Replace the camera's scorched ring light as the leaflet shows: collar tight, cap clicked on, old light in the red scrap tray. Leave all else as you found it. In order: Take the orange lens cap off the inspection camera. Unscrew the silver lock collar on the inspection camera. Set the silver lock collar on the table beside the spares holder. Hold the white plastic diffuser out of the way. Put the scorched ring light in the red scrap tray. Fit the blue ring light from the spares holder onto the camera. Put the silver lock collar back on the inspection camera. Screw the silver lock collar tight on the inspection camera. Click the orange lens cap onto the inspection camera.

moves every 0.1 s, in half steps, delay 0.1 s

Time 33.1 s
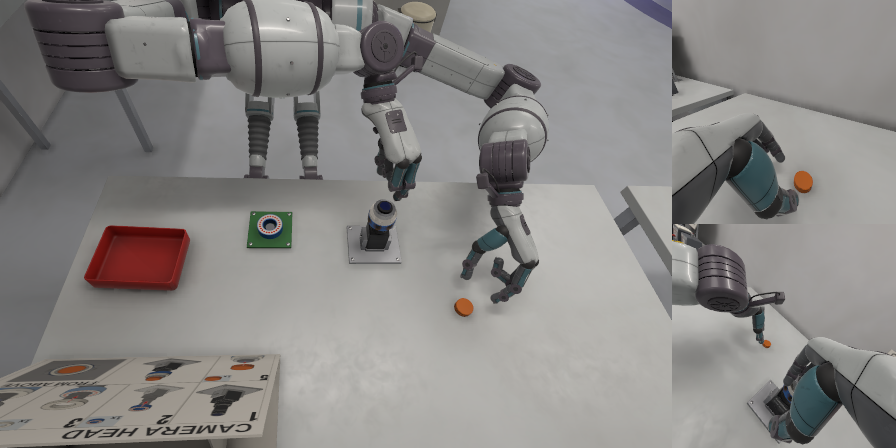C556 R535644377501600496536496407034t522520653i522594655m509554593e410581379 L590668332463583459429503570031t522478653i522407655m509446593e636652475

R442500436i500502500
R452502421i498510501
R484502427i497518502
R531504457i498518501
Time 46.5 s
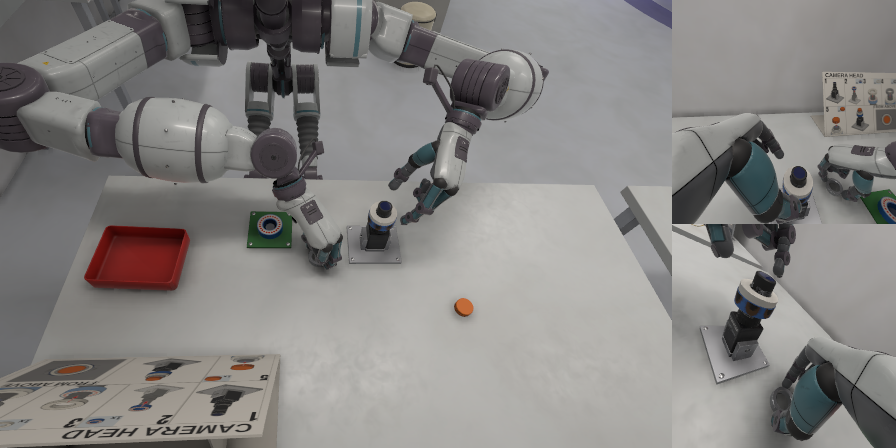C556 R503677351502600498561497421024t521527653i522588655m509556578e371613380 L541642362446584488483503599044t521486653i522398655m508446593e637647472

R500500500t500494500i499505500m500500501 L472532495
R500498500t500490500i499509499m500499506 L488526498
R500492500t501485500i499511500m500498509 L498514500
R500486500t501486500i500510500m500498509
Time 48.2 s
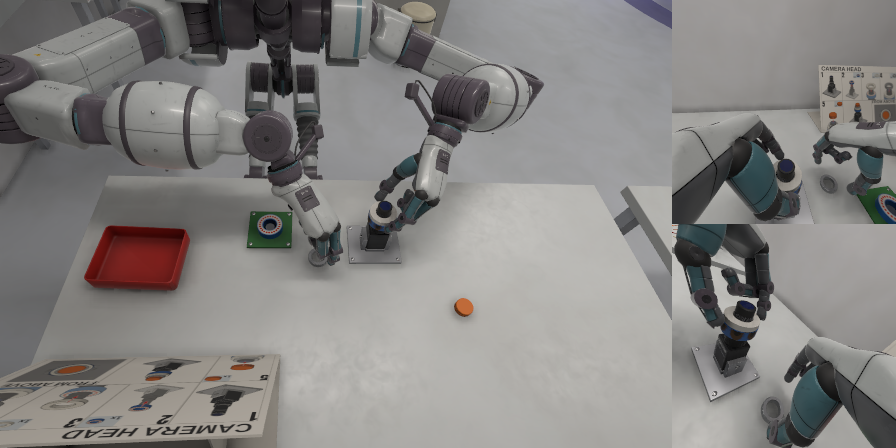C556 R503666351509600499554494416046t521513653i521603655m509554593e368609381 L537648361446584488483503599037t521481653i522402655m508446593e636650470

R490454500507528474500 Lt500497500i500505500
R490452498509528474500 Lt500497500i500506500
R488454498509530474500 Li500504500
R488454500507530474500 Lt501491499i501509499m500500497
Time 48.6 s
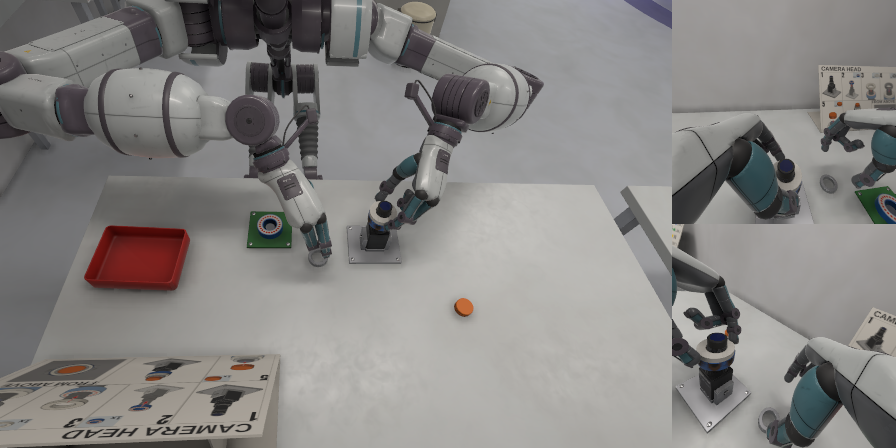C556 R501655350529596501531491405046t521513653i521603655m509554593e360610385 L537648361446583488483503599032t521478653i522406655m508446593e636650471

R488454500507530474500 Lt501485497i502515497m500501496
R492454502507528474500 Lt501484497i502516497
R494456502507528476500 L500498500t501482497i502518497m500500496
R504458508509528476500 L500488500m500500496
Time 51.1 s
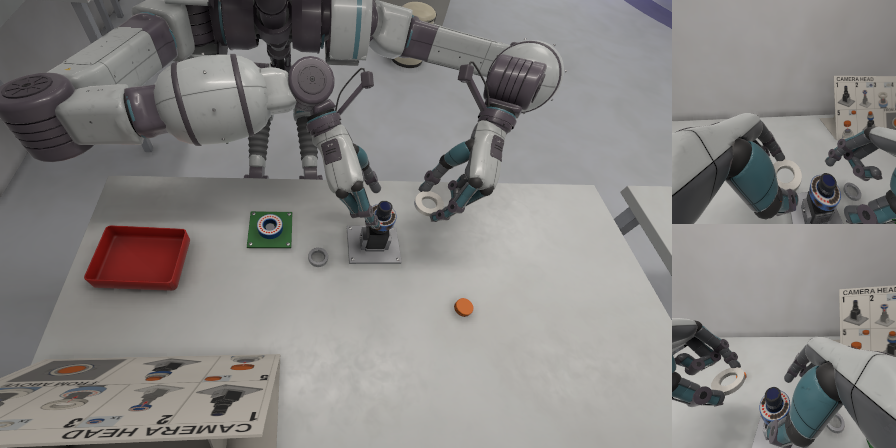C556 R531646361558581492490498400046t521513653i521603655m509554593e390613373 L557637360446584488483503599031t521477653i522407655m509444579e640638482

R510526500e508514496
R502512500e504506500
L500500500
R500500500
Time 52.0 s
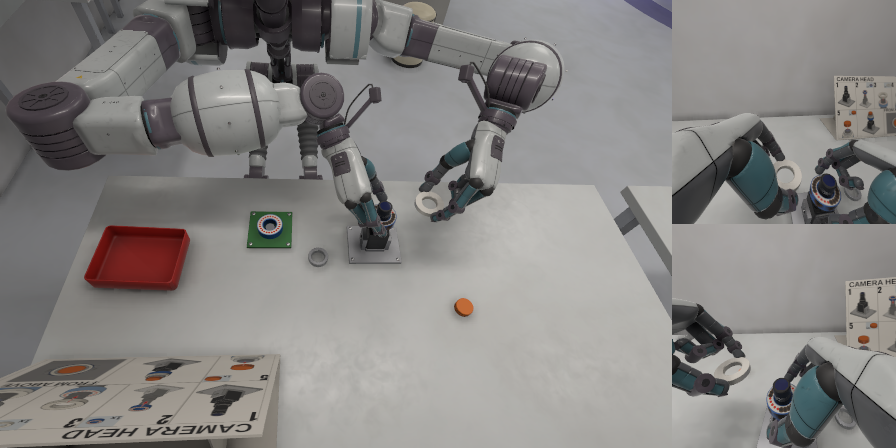C556 R534651361559581492490497401045t521513653i521603655m509554593e391615373 L557636360446584488483503599031t521477653i522407655m509444579e640637483

Rt500505500i500496500
Rt500504500i500495500
Rt500504500i500495500
Rt500504500i500495500
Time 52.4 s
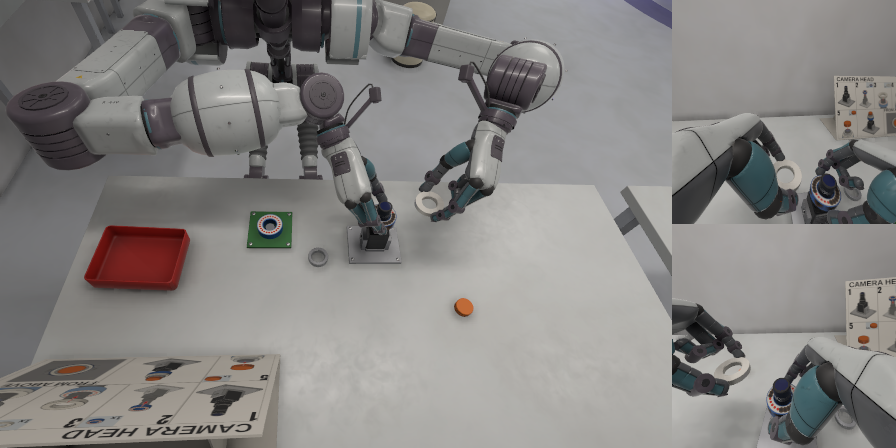C556 R534651361559581492490497401036t522519653i521597655m509554593e391615373 L557636360446584488483503599031t521477653i522407655m509444579e640637483

Rt500504500i500500499
Rt500504500
Rt500499500i500498500
Rt501504500i501491500m500500499
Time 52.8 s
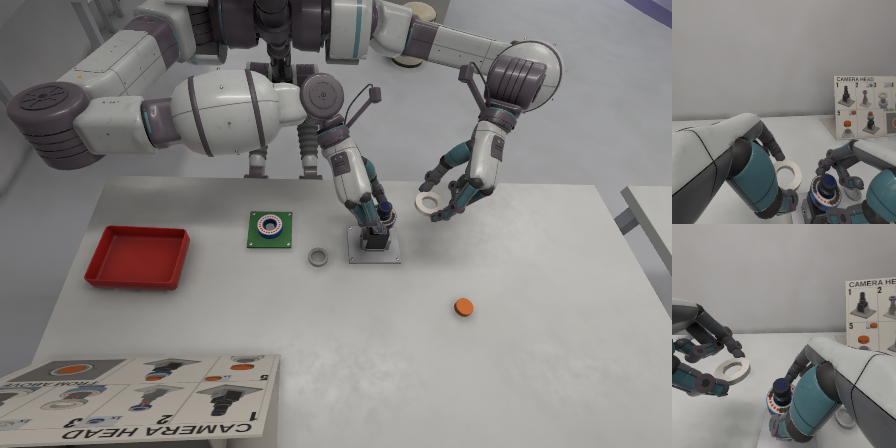C556 R534651361559581492490497401034t521522653i521597654m509554593e391615373 L557636360446584488483503599031t521477653i522407655m509444579e640637483

Rt501510499i502485499m500499496
Rt501516497i502482497
R500492502m500500496
R500482502t501517497i502482497m500500496
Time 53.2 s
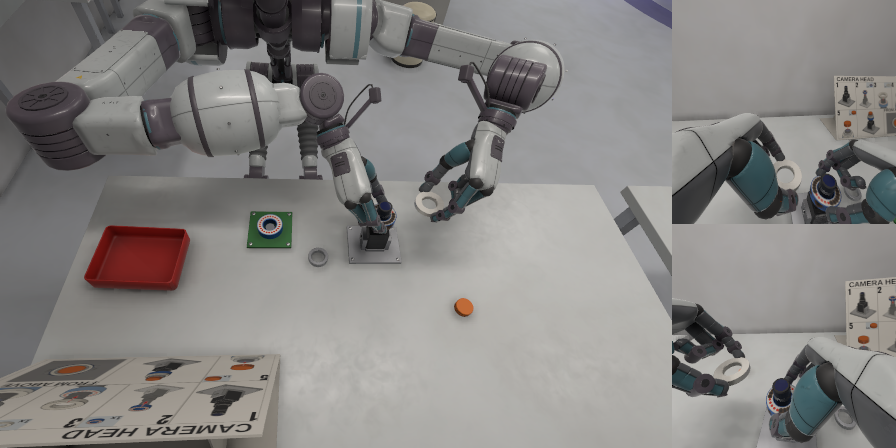C556 R534651361559581492490497401031t522523653i521594655m509554589e391615373 L557636360446584488483503599031t521477653i522407655m509444579e640637483

R500462502m500500496
R500444502m500500496
R494432500500502500500m500500496
R482430499500504500500
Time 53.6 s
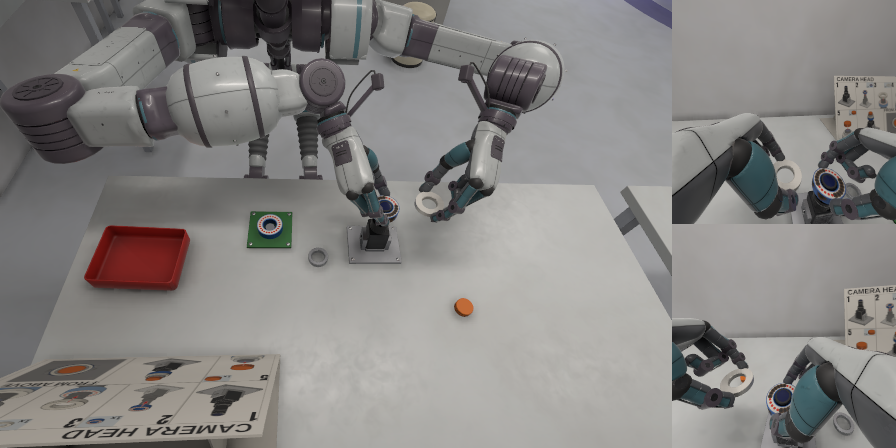C556 R533641361559581492490497401031t522523653i521594655m509554584e391609374 L557636360446584488483503599031t521477653i522407655m509444579e640637483

R456444497500508500500m500500496
R420472492500512500500
R396494487500516500500e413492525
R386504485500518500500m500502498 Lt503483498e500506498
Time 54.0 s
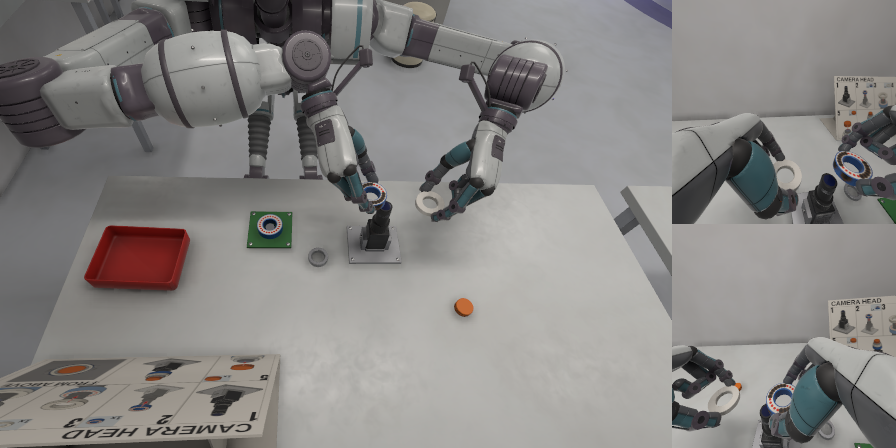C556 R519633359558580487482497402031t522523653i521594655m509554580e380605377 L558636360446583488483503599031t521477653i522407655m509444579e640638483

R388510487502518502500
R390514487502518502500
R392524489502518502500
R392528487500518502500
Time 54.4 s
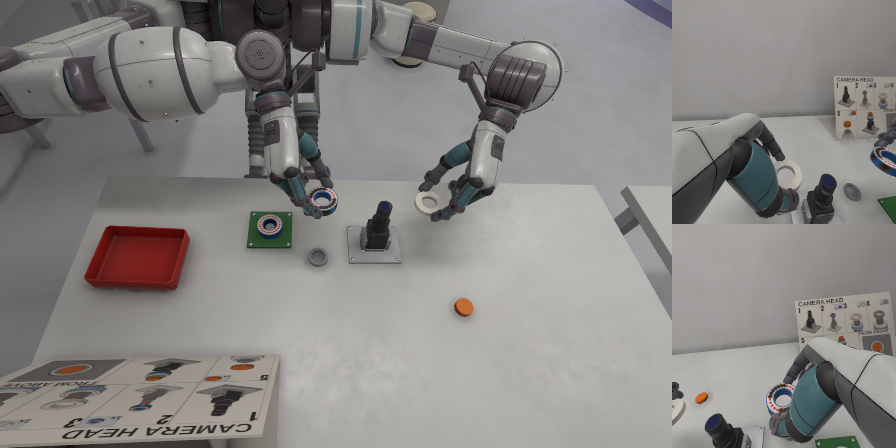C556 R499635357556581481471498404032t522523653i521594655m509556578e365606383 L558636360446583488483503599031t522477653i522407655m509444579e640638482

R392530487502518504500
R394530487502518504500e421518548
R394530489500518502500e422518554
R394532489500518502500e424518558
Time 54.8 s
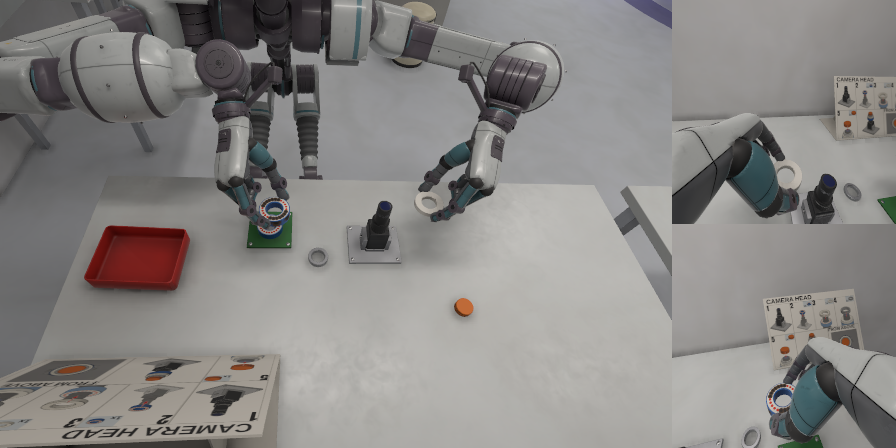C556 R474642354552581473458497410032t522523653i521594655m509556578e344612395 L557637360446583488483503599031t522477653i522407655m509444579e640638482

R394530489502518502500e424516562
R394532487502520502500e430520562
R394530487500520502500e430524566 Lt501483497
R394530487500518502500e432518572
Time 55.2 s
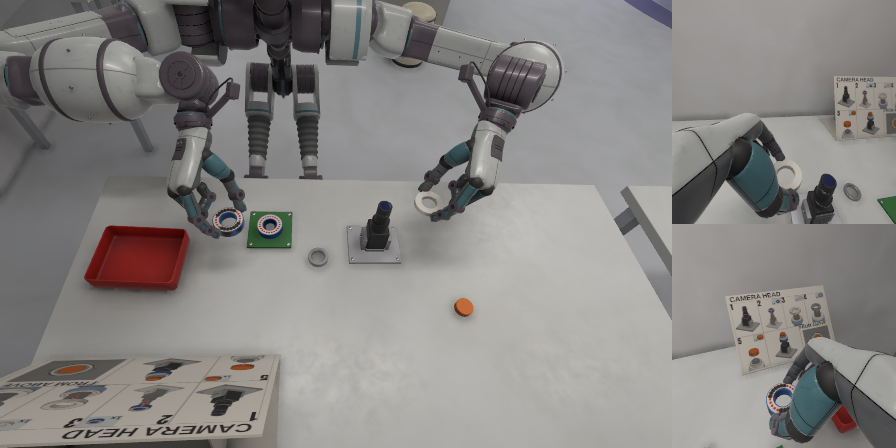C556 R455648351548582468447498415032t522523653i521594655m509556578e332615405 L557636360446583488483503599031t522477653i522407655m509444579e640638482

R394530489500518502500
R394530489502518502500
R394530489502518502500
R396530487500518502500
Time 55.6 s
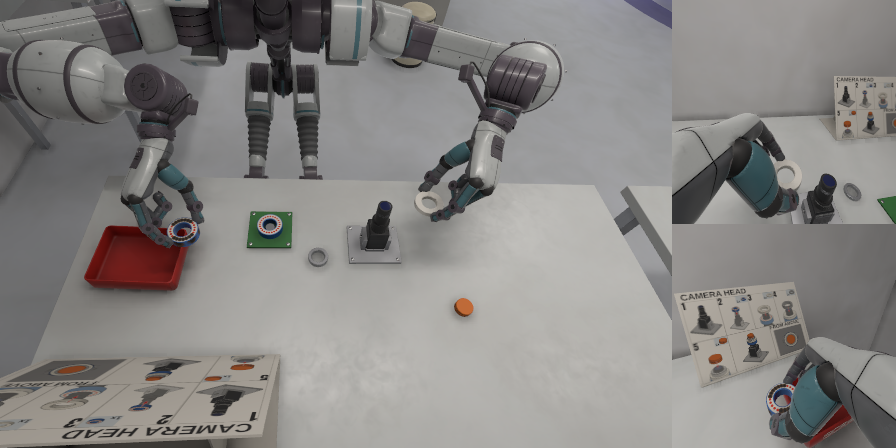C556 R430655348542582462436498423032t522523653i521594655m509556578e315621424 L557636360446583488483503599031t522477653i522407655m509444579e640638482

R404528489500518502500e458510569
R416524489500516502500e464504561
R434518492500512500500
R452514495500508500500
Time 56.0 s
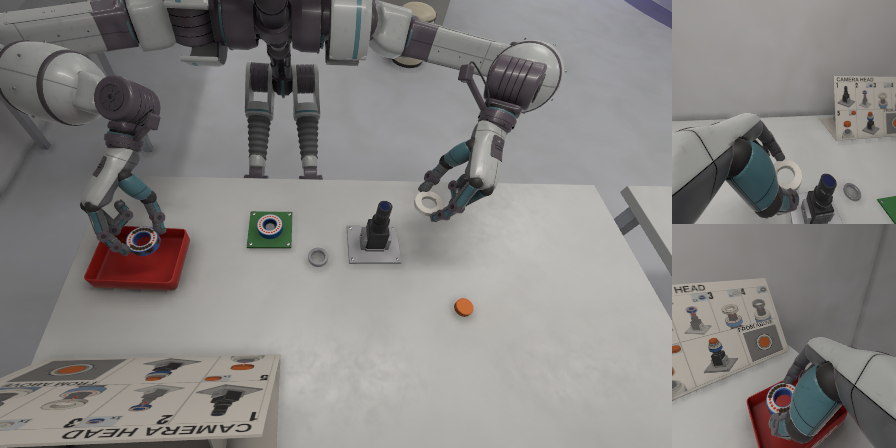C556 R412660346538583458428497431032t522523653i521594655m509556578e308623437 L557636360446584488483503599031t522477653i522407655m509444579e640638482

R470508497500506502500
R486504498
hold
hold
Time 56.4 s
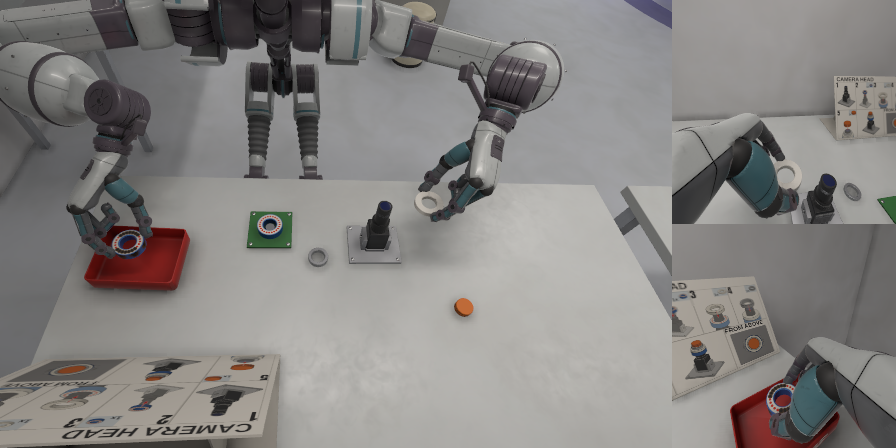C556 R408661345536583457426497432032t522523653i521594655m509556578e307623440 L557636360446584488483503599031t522477653i522407655m509444579e640638482

hold
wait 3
R500506496
R500516490 Lt500483497
R502534486
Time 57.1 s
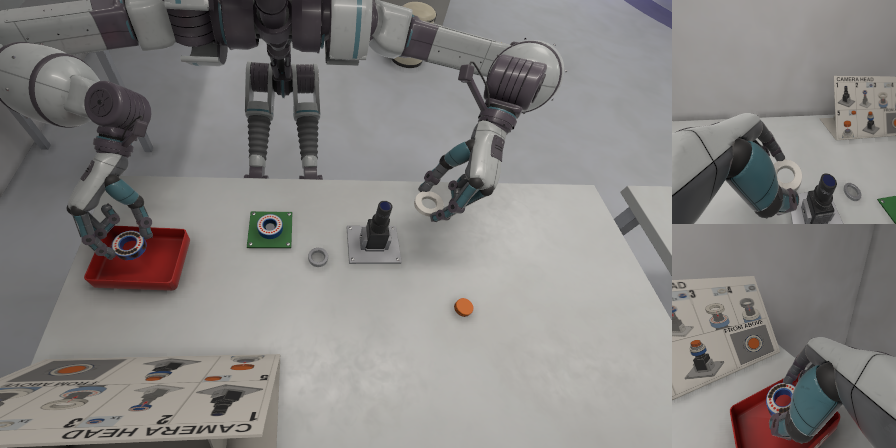C556 R408662345536583457426497432032t522523653i521594655m509556578e307623440 L557636360446584488483503599031t522477653i522407655m509444579e640638482

R502548486
R502556492
R500552498
R500538500
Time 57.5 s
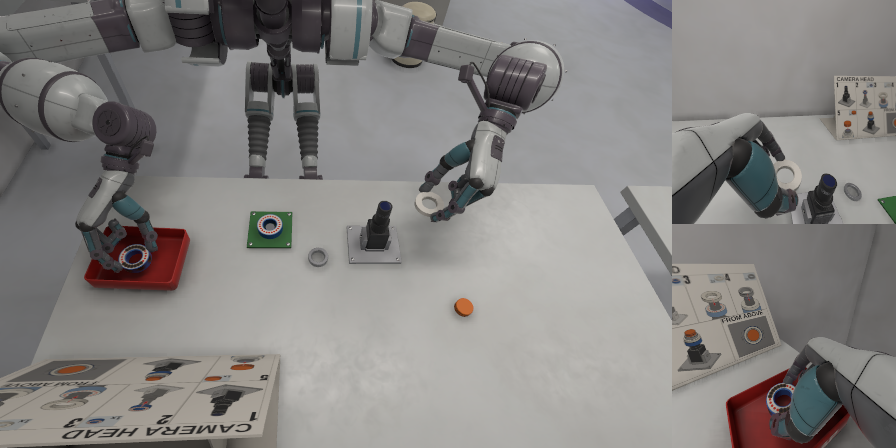C556 R408673343536583457426497432032t522523653i521594655m509556578e308628438 L557636360446584488483503599031t520477653i522407655m509444579e640638482

R500524500
hold
hold
hold
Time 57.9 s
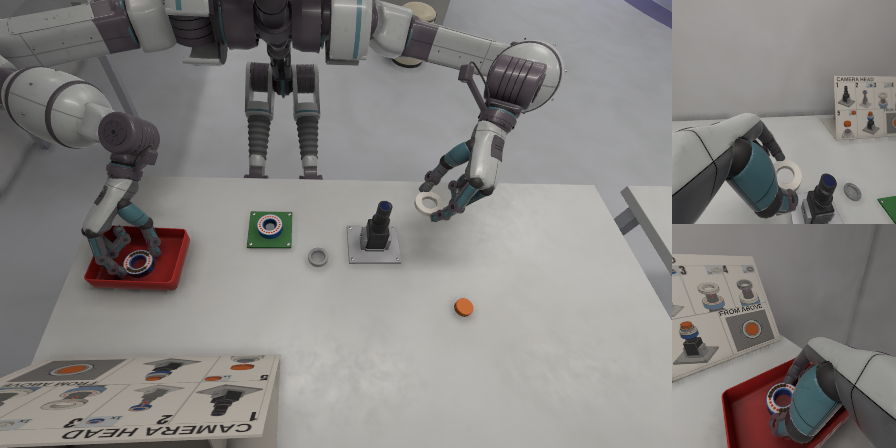C556 R408676343536583457426497432032t522523653i521594655m509556578e308629438 L557636360446584488483503599031t520477653i522407655m509444579e640638482

R500502500t501512498i502486498
Rt500504500i500495500
Rt500499500i500501500
hold
Rt500499500i500501500
hold
Rt499497500i500503500
Rt499492500i500506500m500499504
Rt499491500m500498508
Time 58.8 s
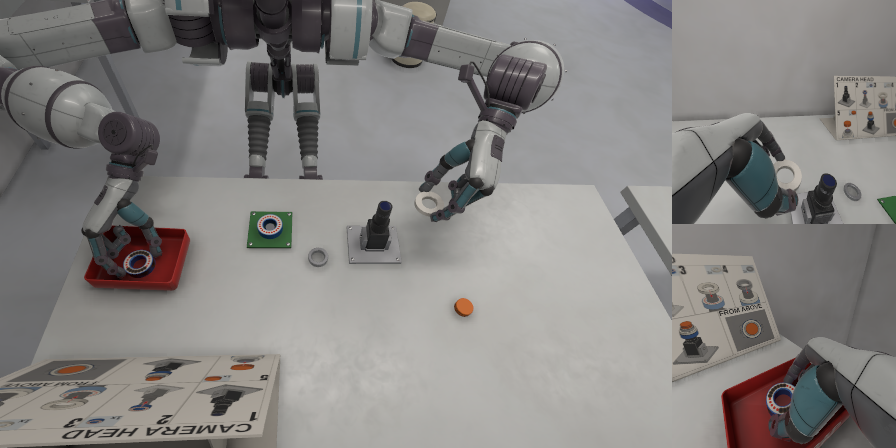C556 R408676343536583457426497432036t522520653i521598655m509556578e308629438 L557636360446584488483503599031t520477653i522407655m509444579e640638482

Rt499492500i500502500m500498509
R500500500t498494500m500499509
R500490502m500500506
R498476504500500500500t498498500m500501504
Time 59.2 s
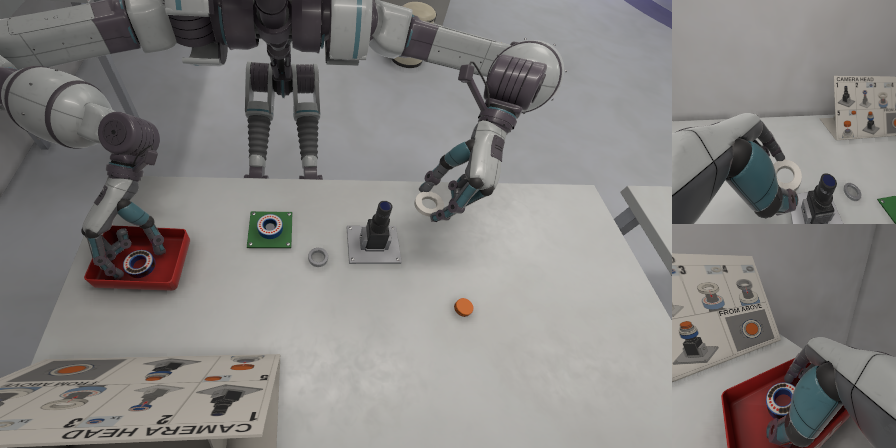C556 R408676343536583457426497432044t522513653i521602655m509554588e308629438 L557636360446584488483503599031t520477653i522407655m509444579e640638482

R496452506t500502500m500501502e498478506
R496436510500498500500t501503500e492472514
R512436514500488500500t501503500 Lt503483497
R529452519500476498500
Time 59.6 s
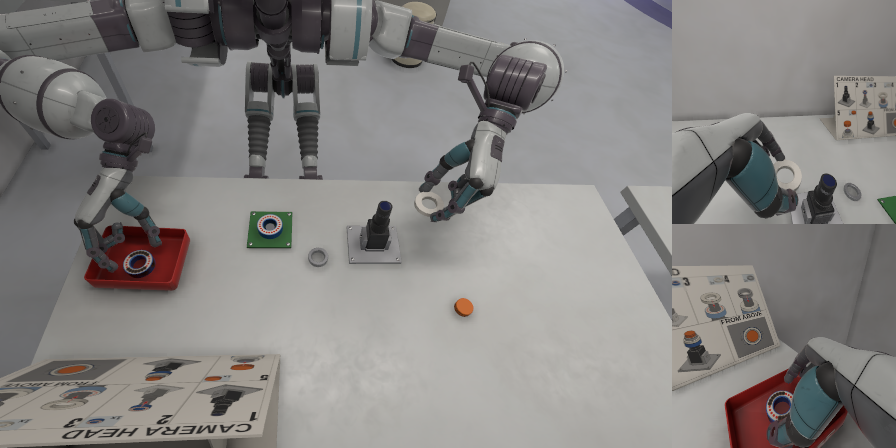C556 R408666344537583457427497432045t521513653i521601655m509554592e306624441 L557636360446584488483503599031t520477653i522407655m509444579e640638482

R545476519500466498500
R551492518500462498500t500501500
R553500518500462498500
R553500518500462498500
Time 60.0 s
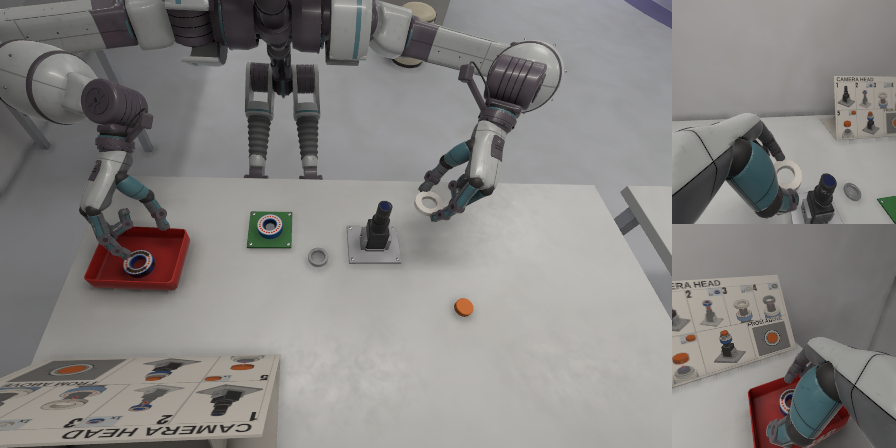C556 R418661349546583467445498417043t521514653i521601655m509555592e306624443 L557636360446584488483503599031t522477653i522407655m509444579e640638482

R555500520500462498500
R555502520500462498500
R555504518500462496500e502496496
R556502516500462496500
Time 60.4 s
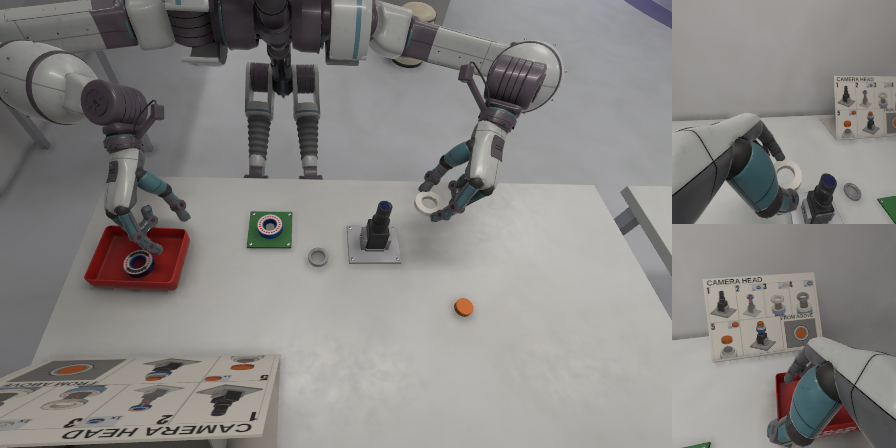C556 R429661353553583481469498405043t521514653i521601655m509555592e306624442 L557636360446584488483503599031t522477653i522407655m509444579e640638482

R555502518498462496500
R555504518498462498500
R556506516500462498500
R558506516500462498500
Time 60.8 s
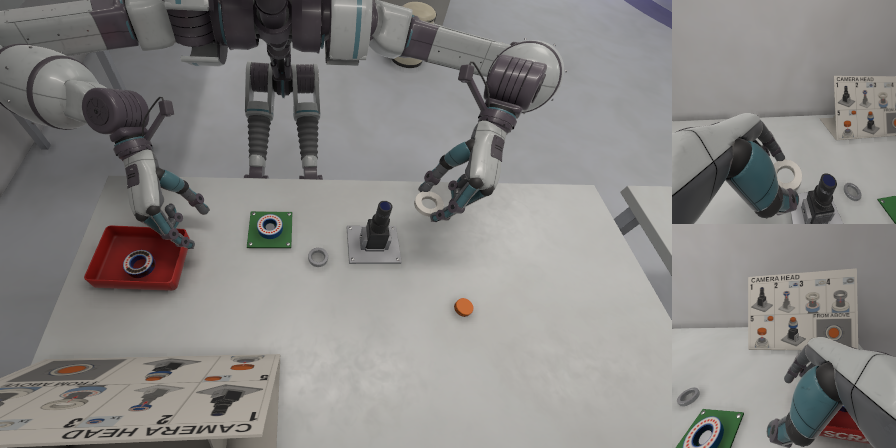C556 R441662357557582495495497400043t521514653i521601655m509555592e308624438 L557636360446584488483503599031t522477653i522407655m509444579e640638482

R557506518500462496500e515496470
R557508518500462496500
R556510516500464498500
R554512514500466498500
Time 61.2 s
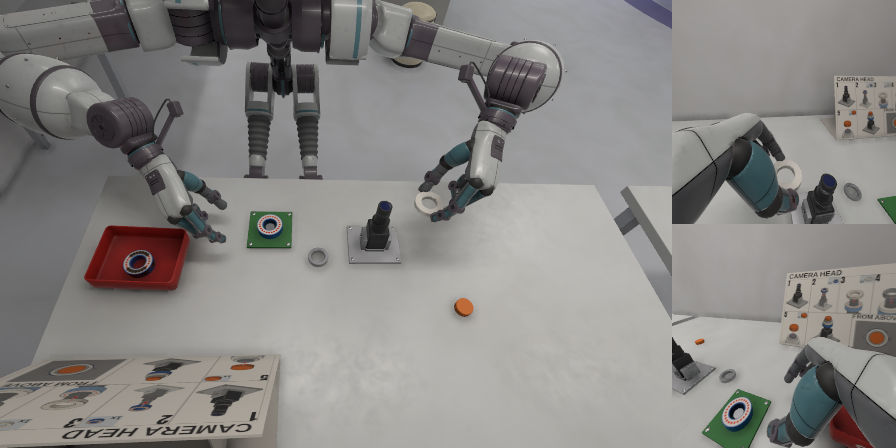C556 R451663361558581509518497402043t521514653i521601655m509555592e310623433 L557636360446584488483503599031t522477653i522407655m509444579e640638482

R544510511500472498500
R530506509500480498500 Lt501483497
R516504506500488498500
hold
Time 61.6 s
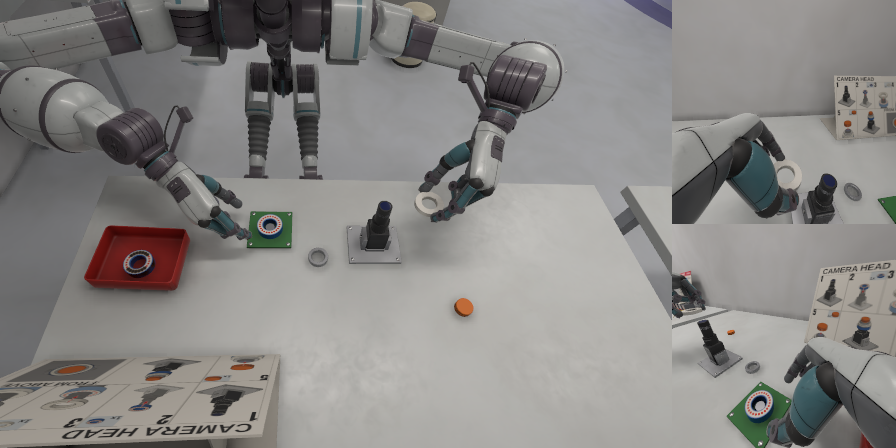C556 R461665364555581521539497408043t521514653i521601655m509555592e315624425 L557636360446584488483503599031t521477653i522407655m509444579e640638482

hold
R500500500502500500500
hold
hold
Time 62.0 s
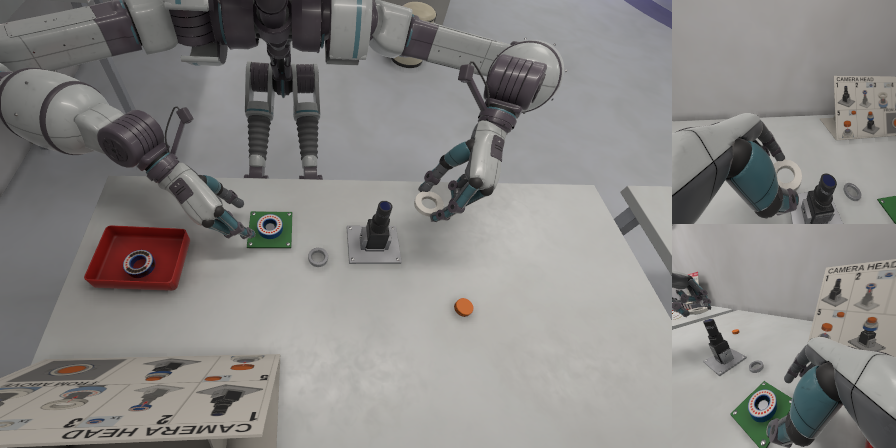C556 R461665364555580522540497408043t521514653i521601655m509555592e315624425 L557636360446584488483503599031t521477653i522407655m509444579e640638482

hold
R508504502t500498500i500502500
R518510507
R534520511e517502474
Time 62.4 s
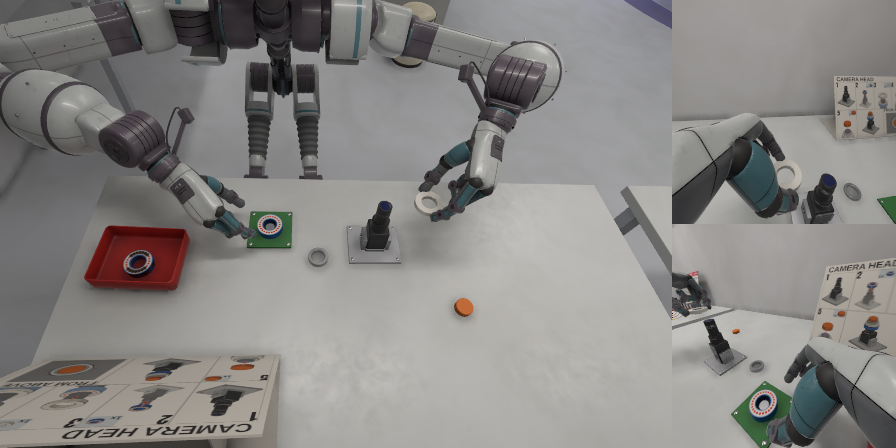C556 R463666365555580522540498408045t521513653i521603655m509555592e316625424 L557636360446584488483503599031t521477653i522407655m509444579e640638482

R544526513
R546532513
R542536513
R526532511
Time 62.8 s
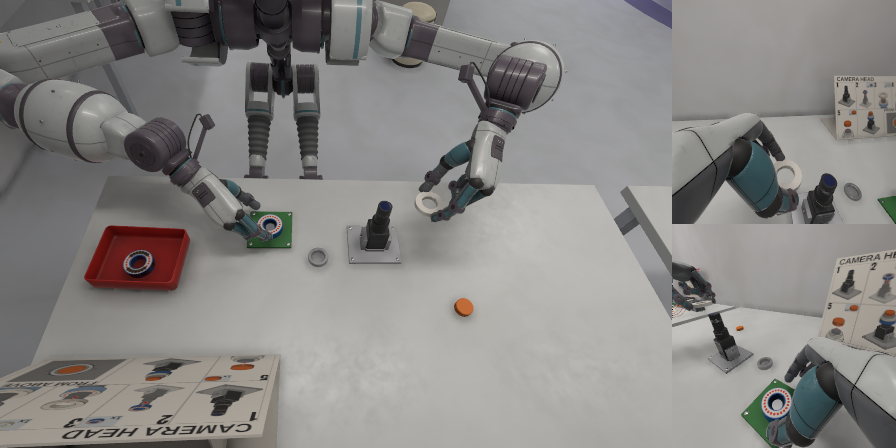C556 R472672368555580522540498408046t521513653i521603655m509555592e321627417 L558636360446584488483503599031t521477653i522407655m509444579e640638482

R510524504
R502512500
hold
hold
